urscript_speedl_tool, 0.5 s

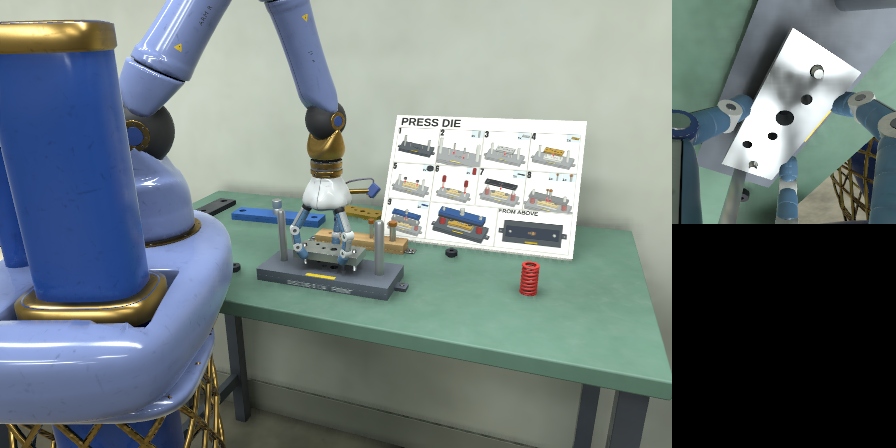R -26 406 976, -1 100 -2, -38 -2 -92, 71, tips 0 -37 147, 40 27 147, -38 27 147. Base. Camera 469, -1 34 94, 100 3 0

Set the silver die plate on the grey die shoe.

speedl(in_tool([0.000, -0.003, 0.022, 0.00, 0.00, 0.00]), a=5)
rq_move(154)
set_thumb([0.000, 0.000, 0.000])
set_index([0.000, 0.000, 0.000])
set_middle([0.000, 0.000, 0.000])
set_base([0.000, 0.000, 0.000])
